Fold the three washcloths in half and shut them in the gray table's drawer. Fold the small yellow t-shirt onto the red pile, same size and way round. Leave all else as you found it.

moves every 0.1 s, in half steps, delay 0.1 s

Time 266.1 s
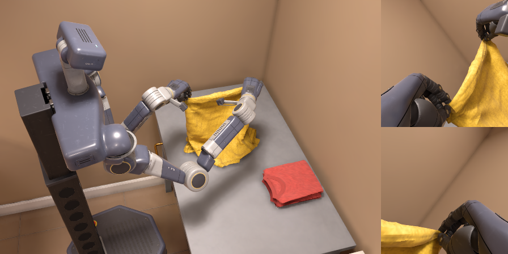C547 R562771559520571568521429568000t517546621i519559626m504555625r488551622l472553610e501787455 L494771543523590537453543423000t516452620i523442626m504446624r487449621l472448609e424799497

R489530534 L491530534495498504500
R488532532e496502516 L491532534495500504500
R490532532 L489532534495500504500
R488532532 L489532534494500502500
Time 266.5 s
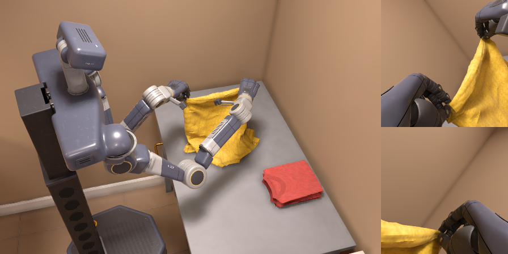C547 R560780567520571568521429568000t517546621i519559626m504555625r488551622l472553610e499788459 L492779551520593532452538421000t516452620i523442626m504446624r487449621l472448609e422802501

R488530532 L491532534496500501500
R489532534 L489532534497500503500
R490530532 L490530532495500504500
R493518519 L493518519
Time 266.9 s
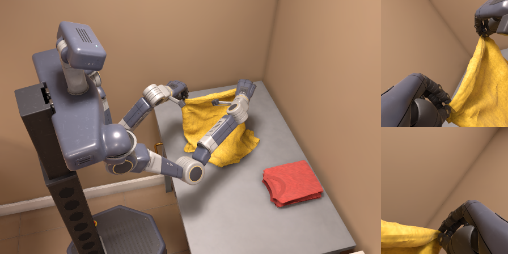C547 R558786574520571568520429568000t517546621i519559626m504555625r488551622l472553610e497788464 L491786558518594529451535420000t516452620i523442626m504446624r487449621l472448609e420806506

hold
hold
hold
hold
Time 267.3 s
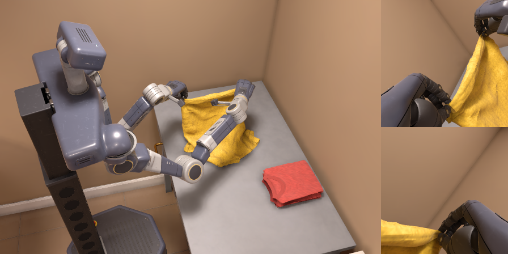C547 R558787574520571568521429568000t517546621i519559626m504555625r488551622l472553610e497788464 L491787558518594529451534420000t516452620i523442626m504446624r487449621l472448609e420806507

R496498499500498500500
L498500501
L500500500
hold
